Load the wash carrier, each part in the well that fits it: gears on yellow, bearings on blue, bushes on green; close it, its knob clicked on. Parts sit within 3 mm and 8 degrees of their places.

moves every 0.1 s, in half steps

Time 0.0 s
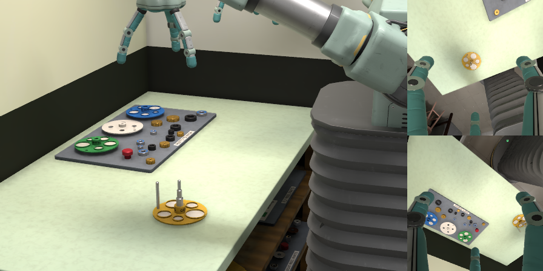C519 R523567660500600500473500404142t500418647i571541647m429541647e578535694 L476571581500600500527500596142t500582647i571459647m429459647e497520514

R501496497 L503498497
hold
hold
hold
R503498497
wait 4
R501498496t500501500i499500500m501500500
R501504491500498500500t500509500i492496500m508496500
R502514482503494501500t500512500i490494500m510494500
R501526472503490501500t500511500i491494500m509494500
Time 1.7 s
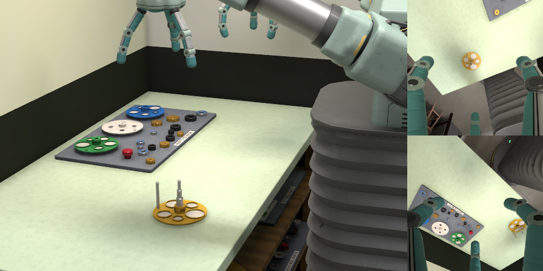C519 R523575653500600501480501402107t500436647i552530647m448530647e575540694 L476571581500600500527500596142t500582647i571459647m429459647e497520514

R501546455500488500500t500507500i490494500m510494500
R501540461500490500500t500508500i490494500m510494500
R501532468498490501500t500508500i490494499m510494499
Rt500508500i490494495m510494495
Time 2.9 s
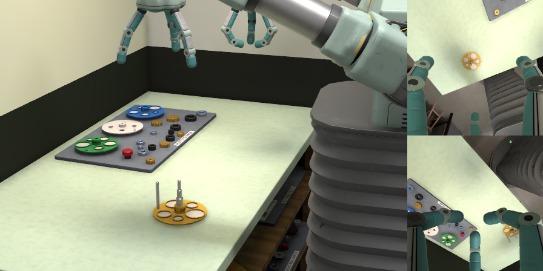C519 R523583647500600500487500401033t500472633i520511632m480511632e570546693 L476571581500600500527500596142t500582647i571459647m429459647e497520514

Rt500505499
Rt500505500
Rt500505500
Rt500503499i499499499m501499499
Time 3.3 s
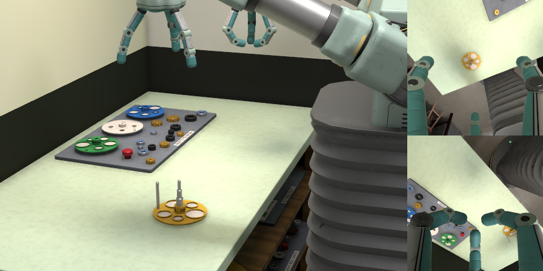C519 R523582647500600500487500401025t500478633i517510632m483510632e570546693 L476571581500600500527500596142t500582647i571459647m429459647e497520514

Rt500505498i494497497m506497497
Rt500501500i499499500m501499500
Rt500503499i495497498m505497498
Rt500500501i503501502m497501502 B500500502
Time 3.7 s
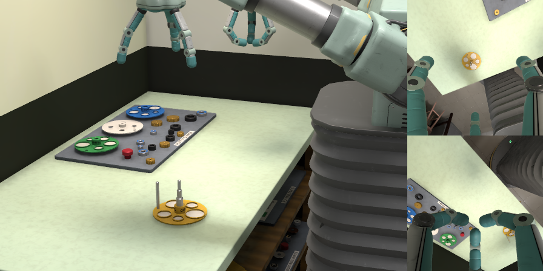C519 R523582647500600500487500401018t500481632i513508631m487508631e570546693 L476571581500600500527500596142t500582647i571459647m429459647e497520514

B499498508
Rt500500501 B498496518
B497493528
B496491537
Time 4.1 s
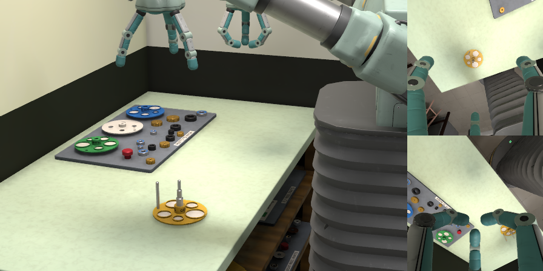C519 R519582643500600500493500400022t500481632i516509633m484509633e565546693 L476571575500600500522500598142t500582647i571459647m429459647e500520511

B495489546
B495488554
B494486562
B493485568
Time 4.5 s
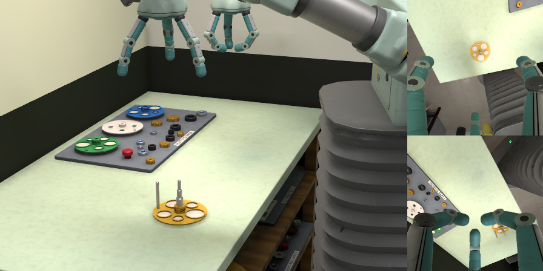C519 R509582633500600500509500400022t500481632i517509633m483509633e548546690 L478571559500600500505500600142t500582647i571459647m429459647e512520500

L501498497 B493483573
B493482577
B492481581
B492481583
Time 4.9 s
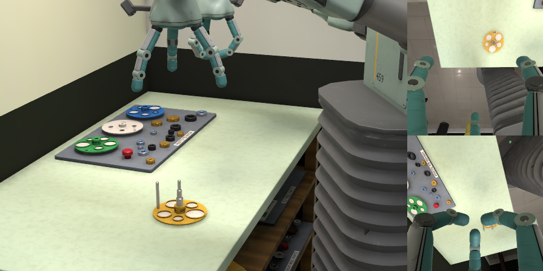C519 R499582616500600500532500405022t500481632i517509633m483509633e524546681 L486571537500600500482500598142t500582647i571459647m429459647e532520488

B492481584
B492481584
B492481583
B493481581
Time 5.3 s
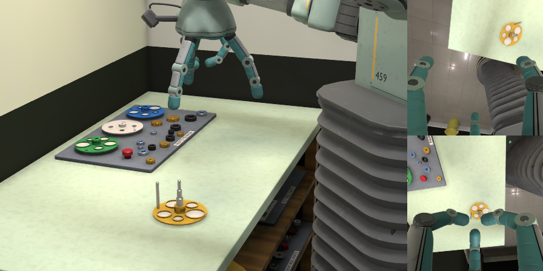C519 R493582596500600500554500416022t500481632i517509633m483509633e502546665 L499571516500600500459500591142t500582647i571459647m429459647e556520479

B493482577
B493483572
B493485566
B494486560
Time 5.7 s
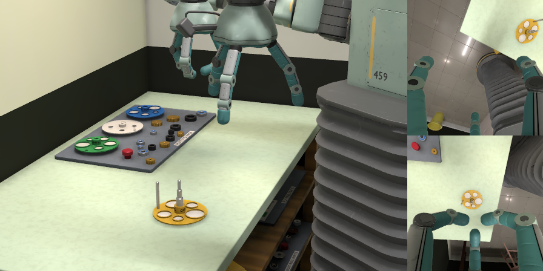C519 R491582579500600500570500429022t500481632i517509633m483509633e485546647 L514571502500600500441500581142t500582647i571459647m429459647e578520477

B495488552
B496490544
B496492535
B497494526
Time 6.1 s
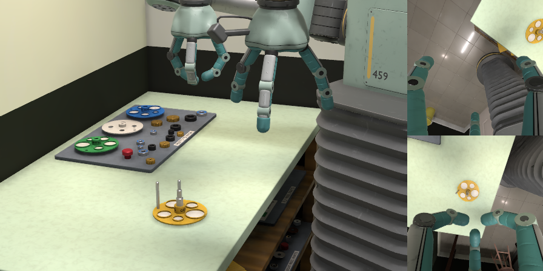C519 R492582569500600500578500437022t500481632i517509633m483509633e477546634 L523571495500600500432500574142t500582647i571459647m429459647e591520479

B498496516
B499499507
hold
hold
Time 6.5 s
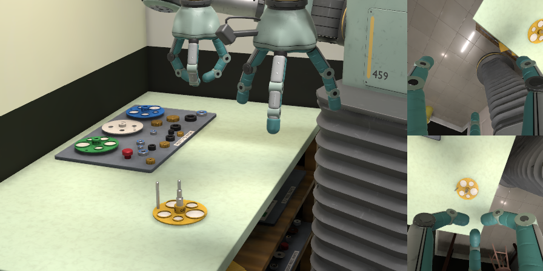C519 R493582567500600500579500439022t500481632i517509633m483509633e476546631 L526571494500600500430500572142t500582647i571459647m429459647e595520479

hold
hold
hold
R502502510500498500500
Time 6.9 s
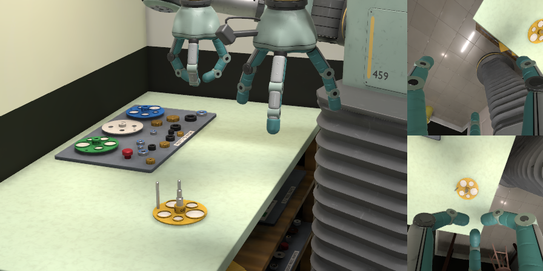C519 R493582567500600500579500439022t500481632i517509633m483509633e476546631 L526571494500600500430500572142t500582647i571459647m429459647e595520479

R500506523500496500500
R496516546500490500500
R492526571500484500500
R486536597500478500500
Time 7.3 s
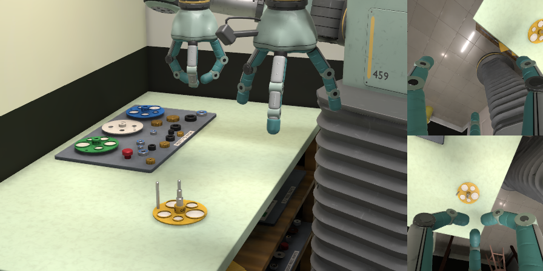C519 R491585574500600500583500444022t500481632i517509633m483509633e476548638 L526571493500600500430500572142t500582647i571459647m429459647e595520479

R484544614500472500500
R482548626502468499500
R481550630502466499500
R481550630503466501500
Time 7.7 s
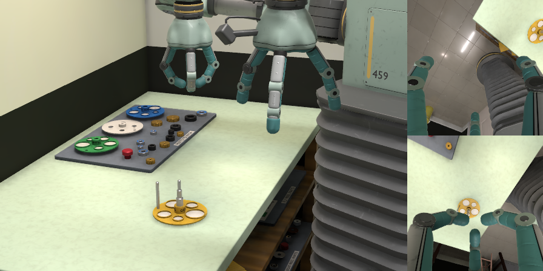C519 R489592591500600500590500456022t500481632i517509633m483509633e481553658 L526571494500600500430500572142t500582647i571459647m429459647e595520479

R481550630501466502500
R481550630501464502500
R481550630500464500500
R481550630500464500500
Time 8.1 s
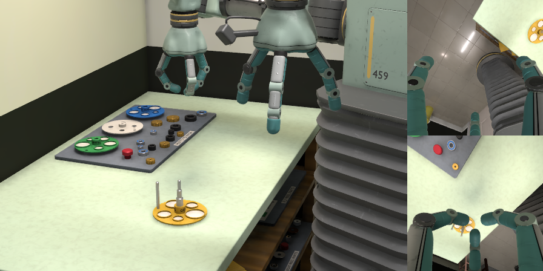C519 R485600611500600500597500474022t500481632i517509633m483509633e493558679 L526571494500600500430500572142t500582647i571459647m429459647e595520479

R481548630500464500500
R481548630501464502500
R479548631503464501500e602518586
R481550630503466501500e597512573
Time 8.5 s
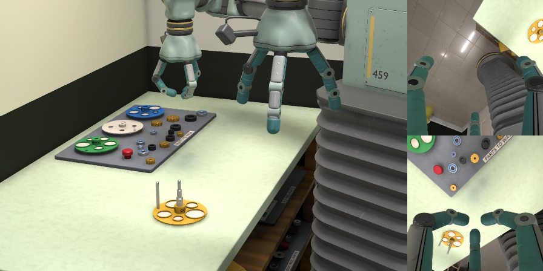C519 R482610634500600500600500495022t500481632i517509633m483509633e509562696 L526571494500600500430500572142t500582647i571459647m429459647e595520479

R482548626502468499500e594510566
R484544614500472500500e582506551
R485536599501476502500e567502539
R491526574501482502500e547500525
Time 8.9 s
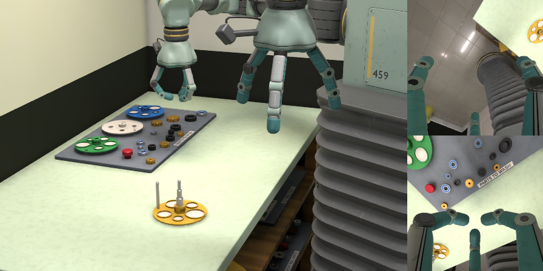C519 R479617652500600500599500510022t500481632i517509633m483509633e524563705 L526571494500600500430500572142t500582647i571459647m429459647e595520479

R493516551501488502500
R498508529
hold
hold
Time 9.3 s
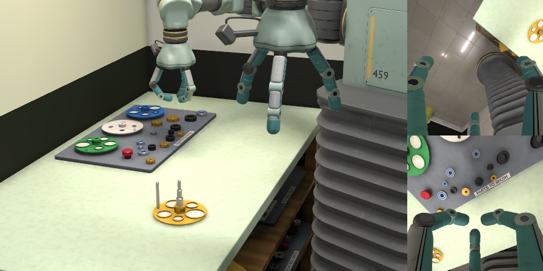C519 R478619657500600500599500514022t500481632i517509633m483509633e528563707 L526571494500600500430500572142t500582647i571459647m429459647e595520479

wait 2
R503502509
R503510520500498500500
R503526544502494499500
R504542564502492499500
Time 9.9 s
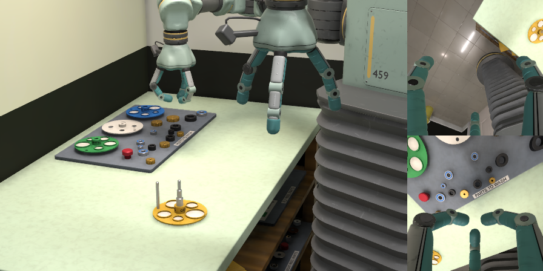C519 R478620659500600500599500515022t500481632i517509633m483509633e530563708 L526571494500600500430500572142t500582647i571459647m429459647e595520479

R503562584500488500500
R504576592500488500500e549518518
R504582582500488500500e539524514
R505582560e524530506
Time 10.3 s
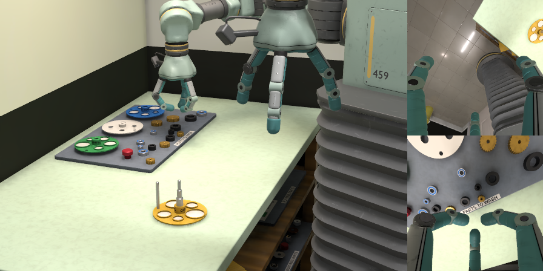C519 R479632673501600500598499521022t500481632i517509633m483509633e537565711 L526571494500600500430500572142t500582647i571459647m429459647e595520479

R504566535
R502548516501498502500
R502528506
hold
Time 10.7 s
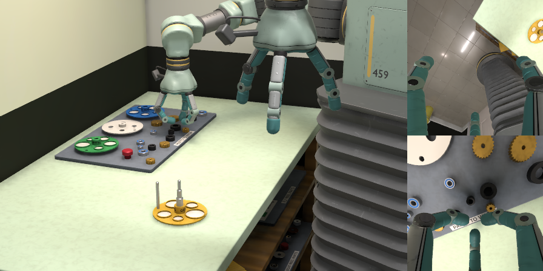C519 R479641677500600500597499523022t500481632i517509633m483509633e539568711 L526571494500600500430500572142t500582647i571459647m429459647e595520479

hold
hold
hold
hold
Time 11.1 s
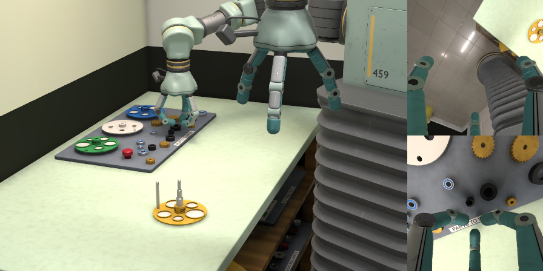C519 R479642677500600501597500523022t500481632i517509633m483509633e539569711 L526571494500600500430500572142t500582647i571459647m429459647e595520479

R505498509500512500500
R510498516500524500500
R513500523500538500500
R514500527500544500500
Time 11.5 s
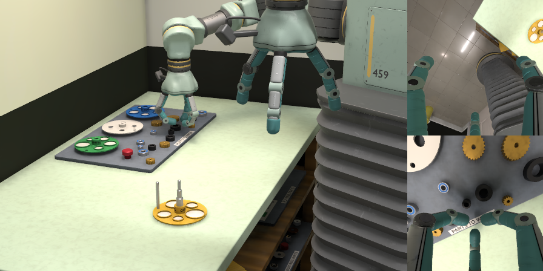C519 R480642679500600501599500514022t500481632i517509633m483509633e541569711 L526571494500600500430500572142t500582647i571459647m429459647e595520479

R515502529500548500500
R515502529500550500500e523522504
R515502529500552500500
R515502529500552500500
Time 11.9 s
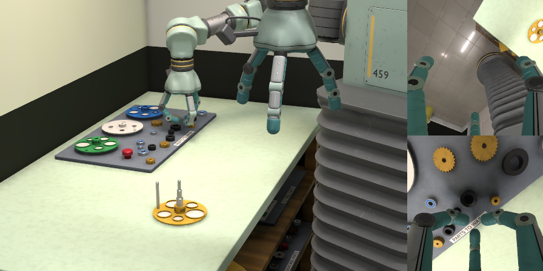C519 R481643683500600500599500487022t500481632i517509633m483509633e545572712 L526571494500600500430500572142t500582647i571459647m429459647e594520479

R513502529501552502500
R515502529501552502500
R515504529500552500500
R515506529500550500500
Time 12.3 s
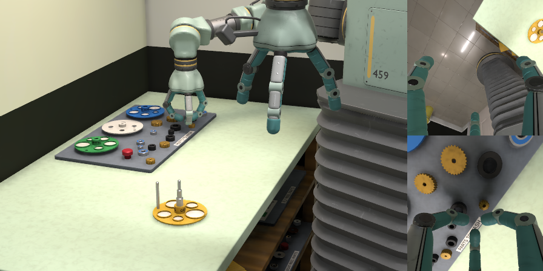C519 R483643688500600500592500460022t500481632i517509633m483509633e549574713 L526571494500600500430500572142t500582647i571459647m429459647e594520479

R514510527500540500500e517522500
R513516523500530500500
R508520516
R505520509500510500500
